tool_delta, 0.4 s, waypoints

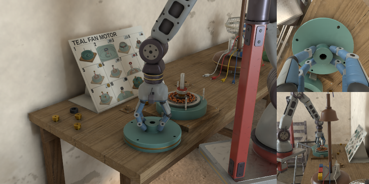R 44 481 907, 0 100 0, -100 0 9, 33, tips 19 -24 146, 18 25 147, -18 24 147, -18 -23 147. Base. Camera 530, 0 38 93, 100 0 0

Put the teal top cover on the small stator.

R500500484500500500484t499533484i500454474m500455474r500544474
